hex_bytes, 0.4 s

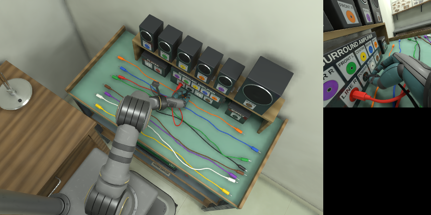R 110 1028 486, 53 45 72, 81 -4 -58, 2, tips 13 29 104, 15 48 106, 6 38 53. Base. Camera 1062, 0 92 38, 100 0 0

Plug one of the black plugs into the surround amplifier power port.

7FC7FE8037FF81B7FDFFF7F67B281A7E684081980180080E800800800
